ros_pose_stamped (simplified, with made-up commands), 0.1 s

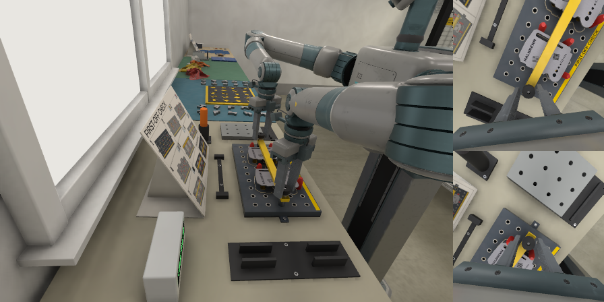R 409 -170 59, 0 0 -100, -89 -45 0, 46. L 409 190 60, 0 0 -100, -82 -57 0, 46. Base. Camera 641 722 485, -9 -87 -49, -100 7 6
right_pose: {position: {x: 0.4088, y: -0.1701, z: 0.0585}, orientation: {x: -0.851, y: 0.525, z: 0.001, w: 0.002}}
right_gripper: {position: 0.0464}
left_pose: {position: {x: 0.4090, y: 0.1905, z: 0.0605}, orientation: {x: 0.887, y: -0.462, z: -0.001, w: 0.001}}
left_gripper: {position: 0.0462}
base: {forward: 0.0000, left: 0.0000, turn_left: 0.000}

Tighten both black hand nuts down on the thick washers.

right_pose: {position: {x: 0.4088, y: -0.1700, z: 0.0589}, orientation: {x: -0.847, y: 0.532, z: 0.002, w: 0.001}}
left_pose: {position: {x: 0.4091, y: 0.1905, z: 0.0609}, orientation: {x: 0.888, y: -0.460, z: -0.001, w: 0.002}}
base: {forward: 0.0001, left: -0.0001, turn_left: 0.000}
